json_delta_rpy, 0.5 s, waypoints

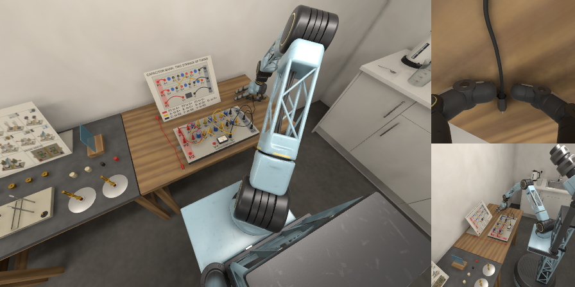R 714 -460 4, 20 -6 -98, 58 81 7, 17, tips 0 -21 156, 30 125 157, 0 19 160, -30 125 157. Base. Camera 4 173 789, 51 -24 -83, -43 -90 0

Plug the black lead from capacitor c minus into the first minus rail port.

{"arm": {"position": {"x": 0.2, "y": 0.9, "z": -3.1}, "rotation": {"roll": 0.3, "pitch": -0.1, "yaw": -0.1}, "grip": 0.03, "thumb": {"thumb_x": 0.0, "thumb_y": 4.5, "thumb_z": 1.0}, "index": {"index_x": 0.0, "index_y": 0.0, "index_z": 0.1}, "middle": {"middle_x": 0.0, "middle_y": -7.9, "middle_z": 0.0}, "ring": {"ring_x": 0.0, "ring_y": 0.2, "ring_z": -0.2}}}
